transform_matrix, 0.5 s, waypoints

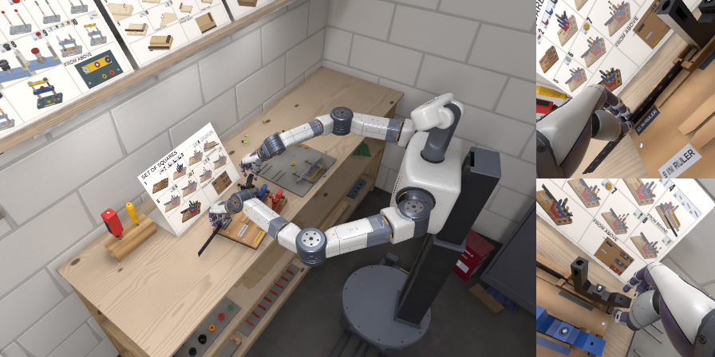R 732 30 95, 1 6 -100, 100 -10 0, 22, tips 15 21 124, 15 72 125, 6 44 74, -10 40 66, -21 39 60. L 755 280 50, 9 16 -98, -95 31 -4, 0, tips 15 -40 124, 21 -54 126, 4 -52 124, -12 -48 120, -27 -50 109. Base. Camera 216 1123 1253, 26 -67 -70, -93 -36 -1
right matrix: 0.096 0.995 0.005 0.732 0.994 -0.096 0.057 0.030 0.058 0.000 -0.998 0.095; gripper: 0.022; thumb: 0.015 0.021 0.124; index: 0.015 0.072 0.125; middle: 0.006 0.044 0.074; ring: -0.010 0.040 0.066; little: -0.021 0.039 0.060
left matrix: -0.294 -0.952 0.090 0.755 -0.938 0.305 0.165 0.280 -0.184 -0.036 -0.982 0.050; gripper: 0.000; thumb: 0.015 -0.040 0.124; index: 0.021 -0.054 0.126; middle: 0.004 -0.052 0.124; ring: -0.012 -0.048 0.120; little: -0.027 -0.050 0.109
base: 0.000 0.000 0.000

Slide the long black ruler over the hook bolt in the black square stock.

right matrix: 0.097 0.995 0.006 0.732 0.994 -0.097 0.058 0.030 0.058 0.001 -0.998 0.091; gripper: 0.014; thumb: 0.015 0.026 0.124; index: 0.015 0.067 0.125; middle: 0.006 0.044 0.075
left matrix: -0.295 -0.951 0.091 0.755 -0.937 0.306 0.165 0.280 -0.185 -0.036 -0.982 0.051; thumb: 0.015 -0.051 0.120; index: 0.020 -0.043 0.122; middle: 0.004 -0.051 0.124
